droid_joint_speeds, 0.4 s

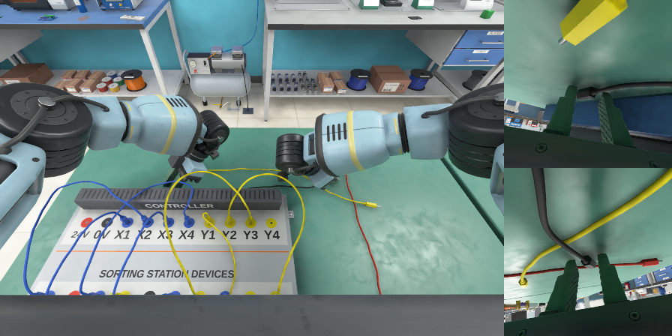R joints 111 17 -123 87 -114 97 -31, 533 -233 867, 21 -69 -69, 95 30 0, 24. L joints 110 9 -128 63 -78 103 -7, 493 229 867, -39 62 -69, -84 -54 -1, 27. Torso joints 454. Base. Head 0 51. Camera 161 0 1364, 63 0 -78, 0 -100 0

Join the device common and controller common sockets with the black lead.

[0.00, 0.00, 0.00, 0.00, 0.00, 0.00, 0.00, 1.00, 0.00, 0.00, 0.00, 0.00, 0.00, 0.00, 0.00, 1.00, 0.000, 0.000, 0.000, 0.000, 0.00, 0.00]
